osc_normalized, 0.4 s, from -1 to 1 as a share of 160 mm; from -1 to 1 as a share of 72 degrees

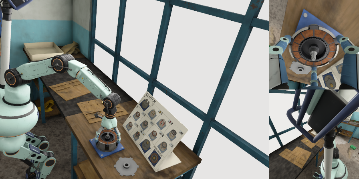R 326 -550 71, 0 0 -100, 100 0 0, 133, tips 0 -75 147, 64 37 148, -65 37 147. Base. Camera -185 -1339 922, 56 68 -48, 81 -57 15

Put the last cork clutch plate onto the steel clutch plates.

[0.000, 0.000, -0.004, 0.000, 0.000, 0.000, -1.00, 0.000, -0.092, -0.012, 0.132, 0.077, -0.025, -0.123, 0.078, -0.025, 0.000, 0.000, 0.000]
